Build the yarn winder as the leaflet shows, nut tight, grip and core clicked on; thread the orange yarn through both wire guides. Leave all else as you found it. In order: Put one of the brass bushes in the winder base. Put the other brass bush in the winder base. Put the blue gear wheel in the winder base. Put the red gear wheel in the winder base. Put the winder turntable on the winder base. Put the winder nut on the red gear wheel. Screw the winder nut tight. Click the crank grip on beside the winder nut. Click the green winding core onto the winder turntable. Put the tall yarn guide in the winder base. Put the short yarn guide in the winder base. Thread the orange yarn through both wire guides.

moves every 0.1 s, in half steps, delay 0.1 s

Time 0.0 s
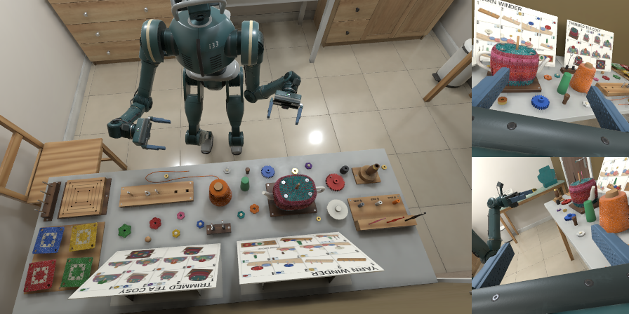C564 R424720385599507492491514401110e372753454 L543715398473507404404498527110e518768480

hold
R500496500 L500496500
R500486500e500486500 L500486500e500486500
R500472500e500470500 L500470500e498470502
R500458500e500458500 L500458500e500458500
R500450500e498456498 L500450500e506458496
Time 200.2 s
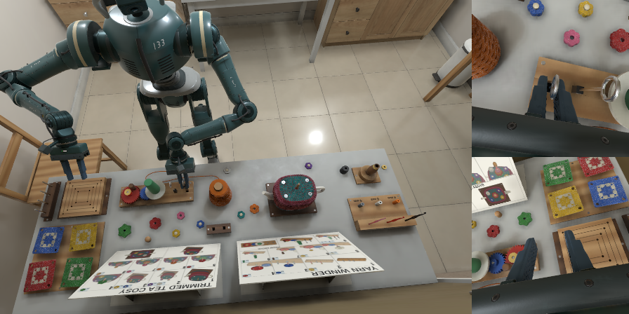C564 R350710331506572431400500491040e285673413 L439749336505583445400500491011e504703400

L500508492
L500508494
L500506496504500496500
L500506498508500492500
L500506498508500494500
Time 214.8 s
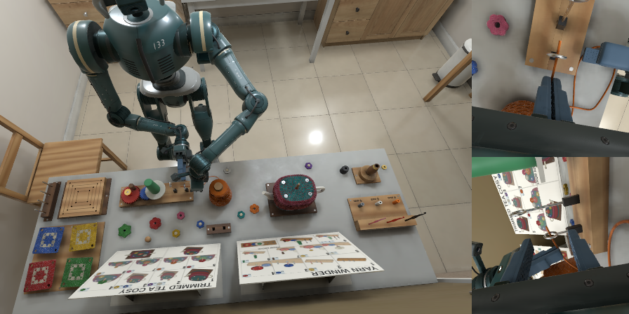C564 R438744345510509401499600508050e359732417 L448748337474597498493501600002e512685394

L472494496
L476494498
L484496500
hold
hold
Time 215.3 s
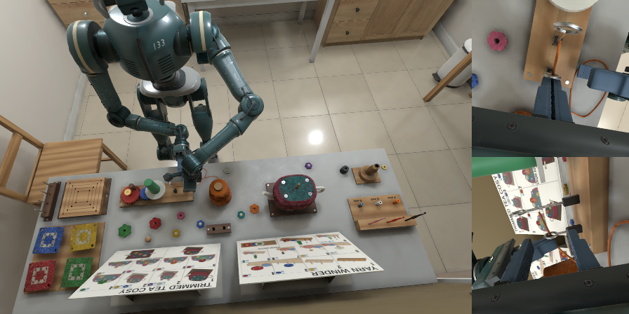C564 R438744345510509401499600508050e359732417 L443747337474597497493501600002e509685392

hold
R498500478502500500476
R498498458
R500498454500498500500
R502500462
R502500468
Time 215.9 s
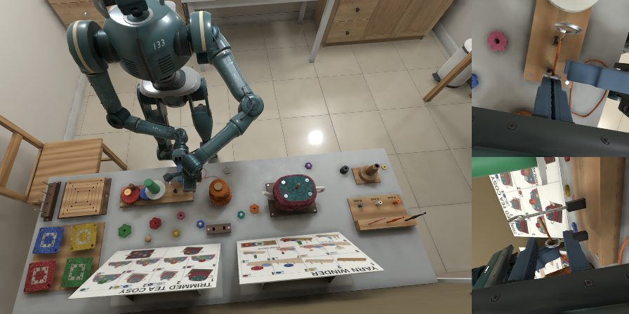C564 R438743338511509401499600509027e360730413 L443747337474596497493501600002e509685392

R502500474
R502500486
R502500496
hold
R500500500500500500474
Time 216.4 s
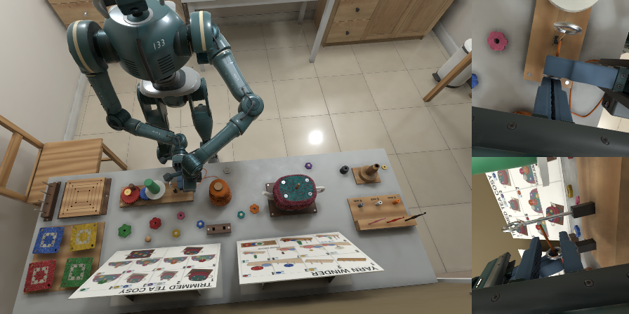C564 R438743333511509401499600509026e361729411 L443747337474596497493501600002e509685392

hold
hold
hold
hold
hold
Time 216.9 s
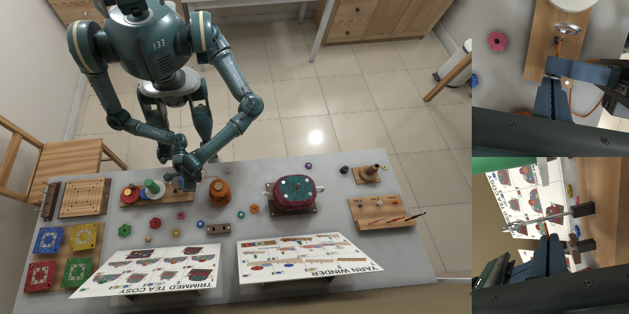C564 R438744333511509401499600509001e361729411 L443747337474596497493501600002e509685392

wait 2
L500500500502500500518
hold
L500500498500500500500
hold
L500488500500500496500
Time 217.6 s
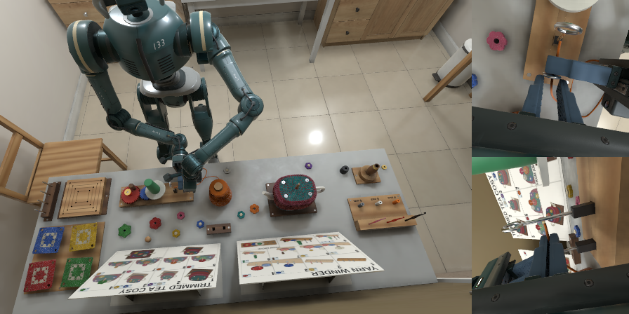C564 R438743333511509401499600509001e361729411 L443747337474596498493500600020e509685392

L502464502500500488500
R496500504 L498438500502500480504
R488500512 L490418500504500474500
R484496518 L476424498504498472500
R486490520 L462444498504498476500
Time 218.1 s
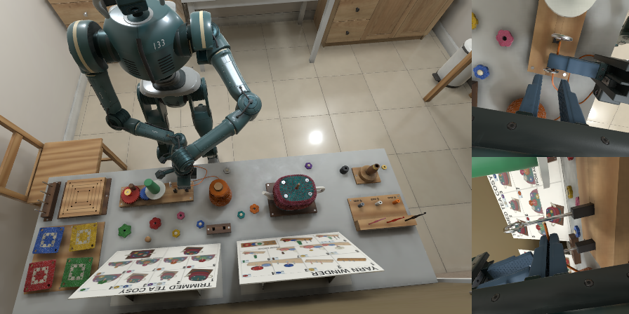C564 R437743335511509401499600509001e359730413 L441732336490599499492500600024e503675385

R492480518e484502502 L452470496502500484500
R498472514e490500496 L444492496
R504470502 L442506496500500498500
R512474490 L444510496
R518478480 L458510496
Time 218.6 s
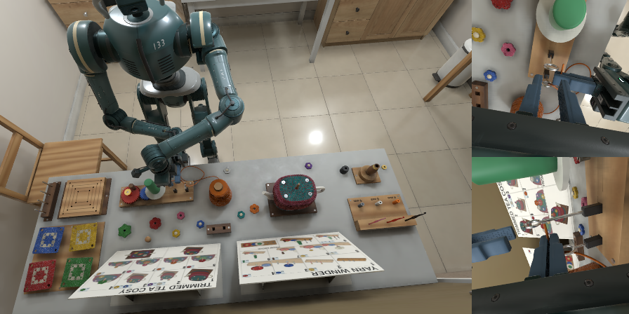C564 R436737338511509401499600509001e357730412 L427727335500600501492499600024e487673378

R518484478 L482506498
R510488482500500498500
R494494490
R484498496
R480500498
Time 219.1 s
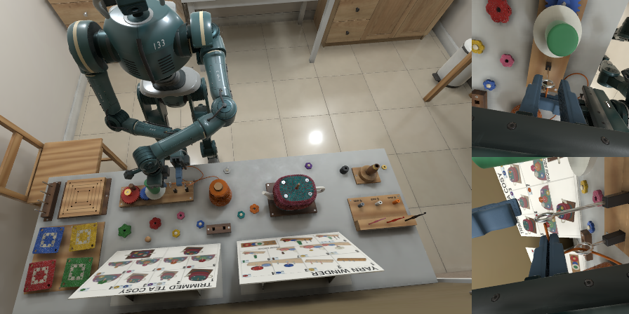C564 R437734333511509401500600509001e359729410 L424728335500600500492500600024e485673378

R480502498
R480502498
R486500498
R494500500
R498500500
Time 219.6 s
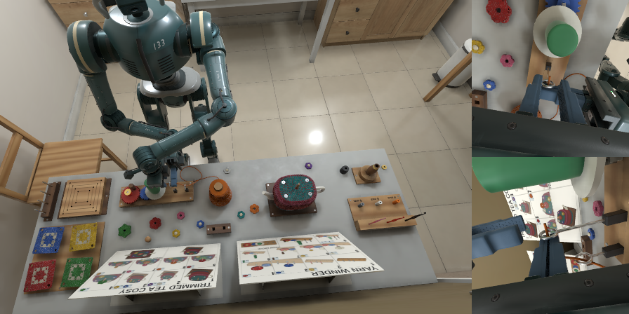C564 R433734333511509401500600509001e355729410 L424728335500600500492500600024e485673378

hold
hold
hold
L502514500
L502526500
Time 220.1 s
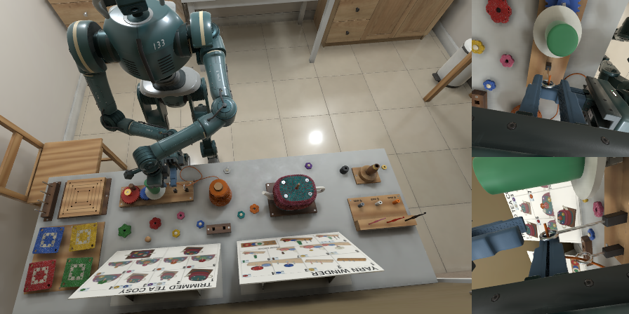C564 R433734333511509401500600509001e355729410 L424729335500600500492500600024e485674378

L502528500
L502526500
L500524500
L500522500
L500514502
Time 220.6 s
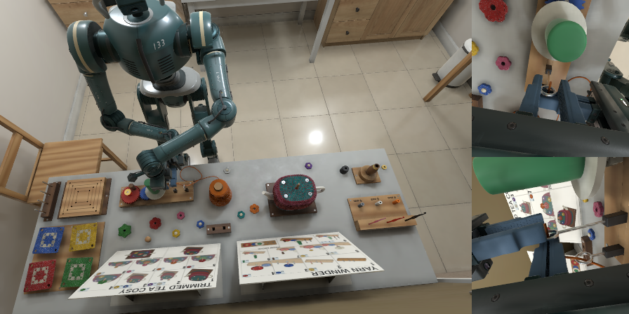C564 R433734333511509401500600509001e355729410 L424736335500600500492500600024e485677379

hold
hold
L500500500500500500495
hold
L500500498500500500495
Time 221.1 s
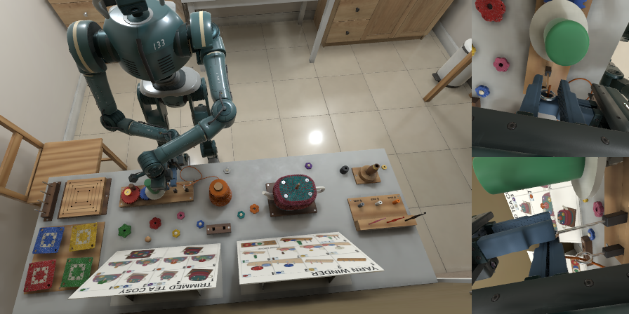C564 R433734333511509401500600509001e355729410 L424737335500600500492500600019e485677379

hold
L500498500500500500496
hold
L500500500500500500497
hold
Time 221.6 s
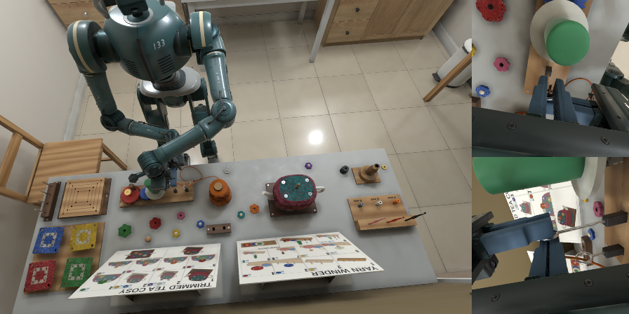C564 R433734333511509401500600509001e355729410 L424737335500600500492500600006e485677379

L500500500500500500497
hold
hold
L500500500
hold
L500500500500500500505
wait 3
R500500500500500500519
hold
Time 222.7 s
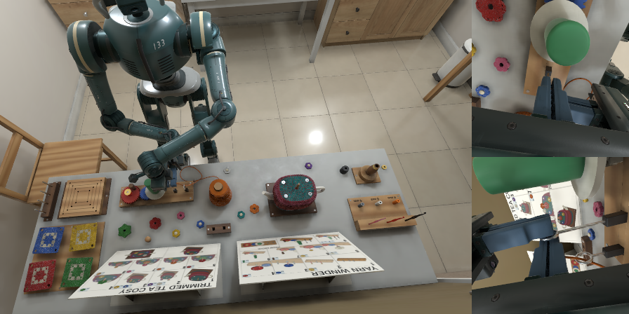C564 R433734333511509401500600509001e355729410 L424737335500600500492500600002e485677379

hold
hold
hold
hold
R500498512
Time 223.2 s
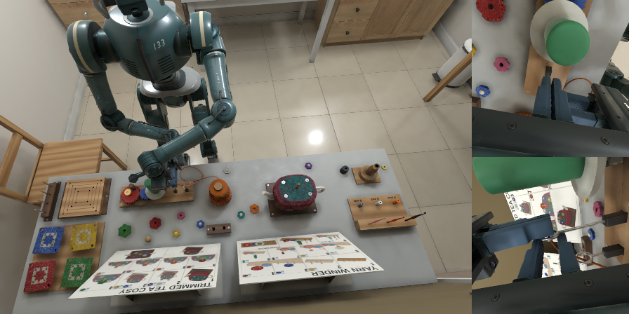C564 R433734333511509401500600509020e355729410 L424737335500600500492500600002e485677379

R496498534
R492496548500500502520
R486496554
R474496548508500500500
R458500534522500502500e460502518
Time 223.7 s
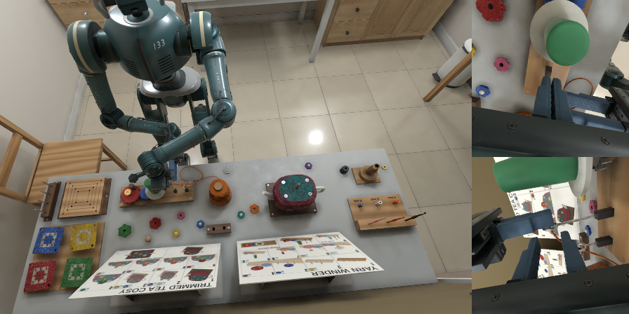C564 R430733343511510401499599510039e350732417 L424737335500600500492500600002e485677379

R444502522530502504500e454498512
R436502516532502504500e452496510
R432500514534502504500e452492508 L494498504496500500500
R432496512534502504500 L484492510490500500500
R432492510532500506500 L480490516486500498500
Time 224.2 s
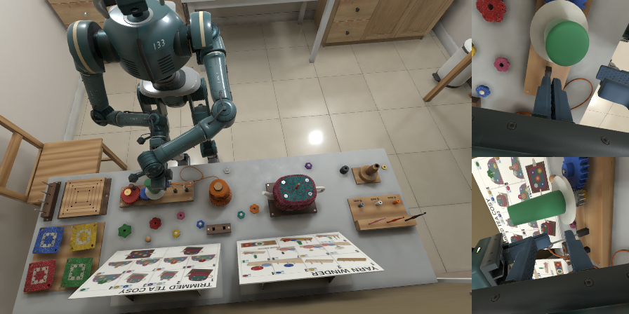C564 R414733349510538408496592538040e337730419 L423737336500600498492502600002e485677379

R430486506530494510500 L478492522484500498500
R428480500528490514500 L478498528484500498500
R426474494528488516500 L480504536484500498500
R426470492526488518500 L482510540482500500500
R424466490526486520500 L484516538480500500500
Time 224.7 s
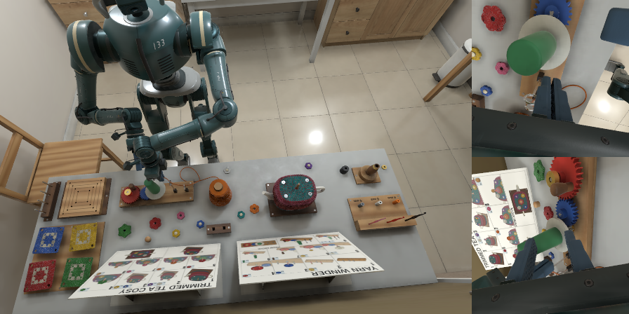C564 R394728349510563423481578560040e322722414 L417736343502598483492517598002e487677380

R426466490526486518500 L486524532484500498500
R426466490526486518500 L488532528486500498500
R432470492524488516500 L488540524490500498500
R444474494520490512500 L490544518490500498500
R464484498512494508500 L492546514490500500500
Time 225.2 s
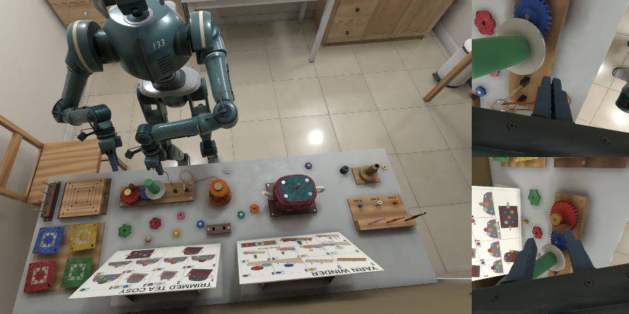C564 R374719347507579440461558572040e309710407 L414744351503595469493531595002e486683381

R486494500 L492548514492500500500
R498498500502500502500 L494548512492500498500
L494546512490500498500
L492544512490500500500
L492544512492500500500
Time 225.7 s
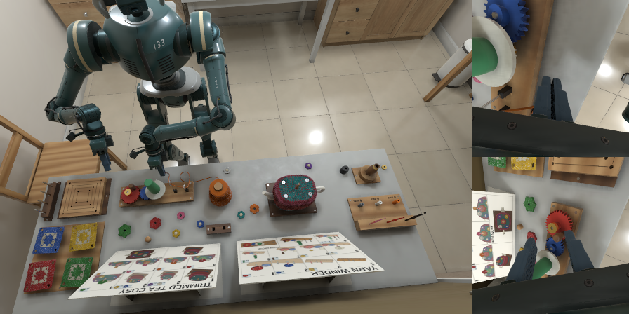C564 R371717346506582443458554573040e309708406 L412757355503592461493539592002e483690383

L496534510494500500500
L498516504
hold
hold
hold
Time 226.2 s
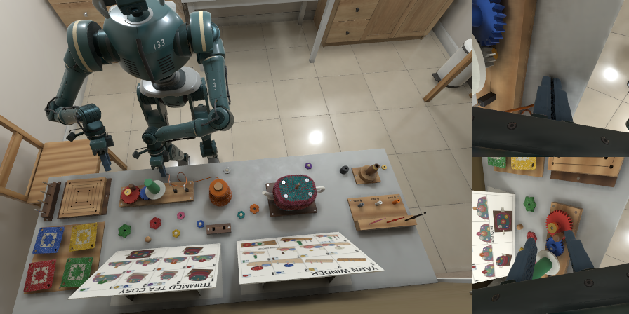C564 R371717346506582443458554573040e309708406 L411763357503591458493542590002e482692384

hold
hold
hold
hold
hold
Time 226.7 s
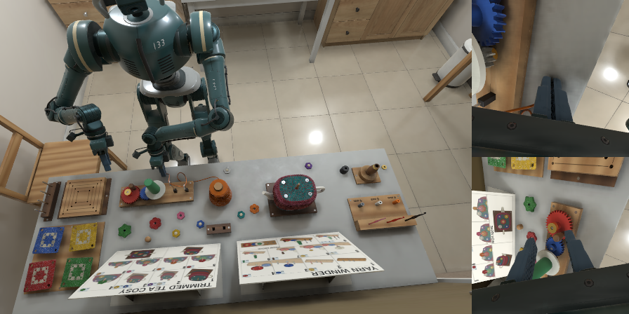C564 R371717346506582443458554573040e309708406 L411762357503591458493542590002e482692384

L500500500500500500518
hold
hold
hold
L500492510502500500521
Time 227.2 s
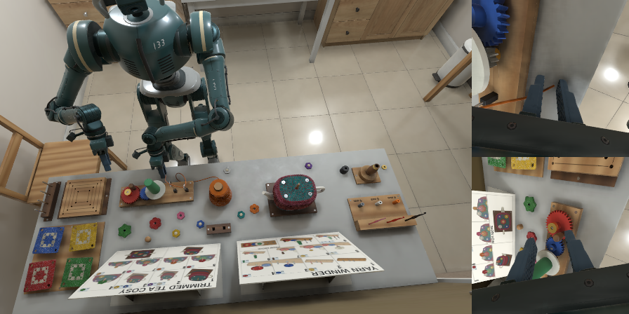C564 R371717346506582443458554573040e309708406 L411762356503590457493543590019e482692384

L500472520
R500500500 L500452522
L502442522500498504500
L506432520500496510500
L510420518502490522500
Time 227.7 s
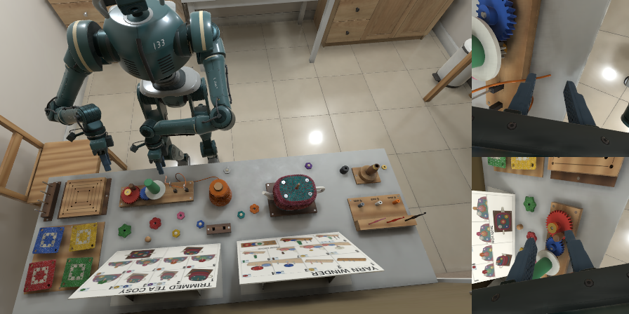C564 R371717346506582443458554573040e309708406 L411751361502591458491542590040e486688383

L516412516502488530500
L518410514502486532500e566470510
L516416512502488530500
L514432510504490524500
L510456506502494516500
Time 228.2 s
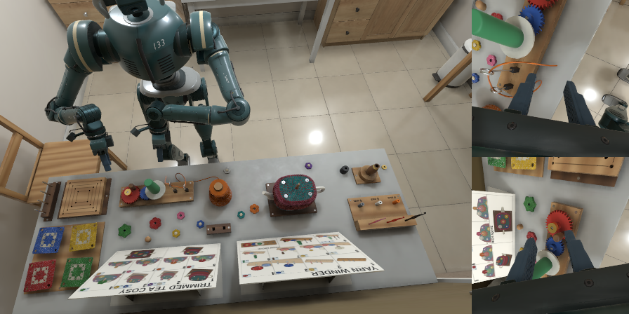C564 R371717346506582443458554573040e309708406 L415728365482589459471535589040e502681386

hold
L500498500
hold
hold
hold
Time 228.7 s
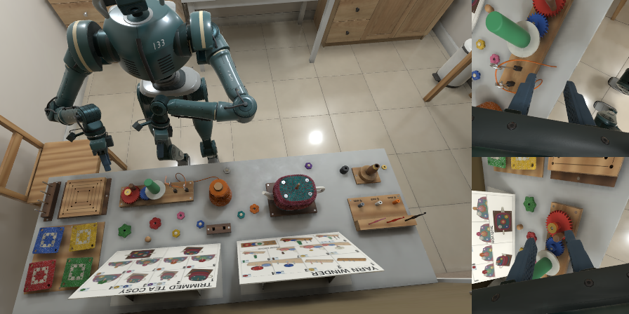C564 R371717346506582443458554573040e309708406 L416724366478589459467533589040e503680386

hold
hold
hold
hold
hold
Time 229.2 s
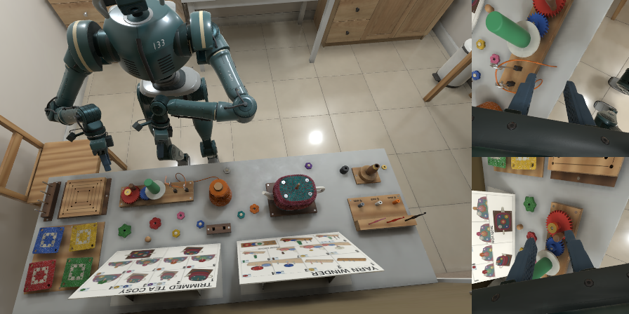C564 R371717346506582443458554573040e309708406 L416724366479589459467533588040e503680386

done
